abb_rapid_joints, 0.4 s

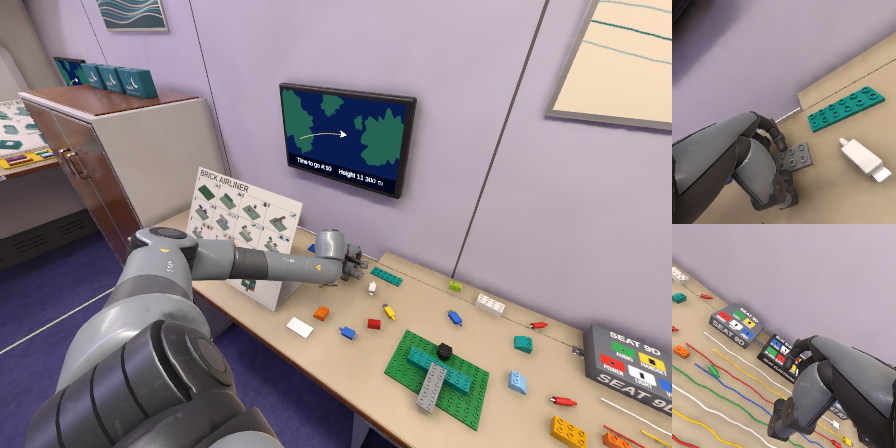R joints 24 84 -22 111 73 -58 24, 592 -377 983, 0 0 -100, 98 17 0, 26, tips 17 17 107, 27 75 108, 6 44 75, -13 41 67. L joints 18 77 -48 96 29 -41 75, 582 467 780, 6 1 -100, -92 -40 -6, 15, tips 17 -23 108, 26 -66 109, 6 -44 73, -13 -40 65. Torso joints 621. Base. Head 45 35. Camera 111 61 1394, 58 58 -57, 71 -71 0
T_ROB_R: MoveAbsJ [24.3,84.2,-21.8,110.8,72.8,-58.3,23.5], vmax, fine, tool0;
T_ROB_R: g_MoveTo 26.0;
T_ROB_R: Set_thumb [16.9,17.2,107.4];
T_ROB_R: Set_index [26.6,75.2,108.4];
T_ROB_R: Set_middle [5.6,44.1,74.7];
T_ROB_R: Set_ring [-13.1,40.5,66.6];
T_ROB_L: MoveAbsJ [18.4,77.0,-47.6,96.2,28.9,-40.8,75.3], vmax, fine, tool0;
T_ROB_L: g_MoveTo 15.1;
T_ROB_L: Set_thumb [17.3,-23.4,107.6];
T_ROB_L: Set_index [25.7,-65.8,109.2];
T_ROB_L: Set_middle [5.6,-44.1,72.8];
T_ROB_L: Set_ring [-13.2,-40.3,64.7];
Set_torso [621.4];
Set_base [0.0,0.0,0.0];
Set_head [45.0,35.0];

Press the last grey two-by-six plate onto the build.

T_ROB_R: MoveAbsJ [24.4,84.2,-21.8,110.8,72.8,-58.4,23.6], vmax, fine, tool0;
T_ROB_R: g_MoveTo 25.9;
T_ROB_R: Set_thumb [16.4,16.6,107.5];
T_ROB_R: Set_index [26.9,75.7,108.4];
T_ROB_R: Set_middle [5.6,43.9,74.1];
T_ROB_R: Set_ring [-13.2,40.6,66.4];
T_ROB_L: MoveAbsJ [18.1,77.3,-47.5,96.5,28.8,-40.9,75.6], vmax, fine, tool0;
T_ROB_L: g_MoveTo 0.1;
T_ROB_L: Set_thumb [17.4,-27.7,106.6];
T_ROB_L: Set_index [24.7,-58.2,106.3];
T_ROB_L: Set_middle [5.6,-44.1,68.3];
T_ROB_L: Set_ring [-13.2,-40.3,60.2];
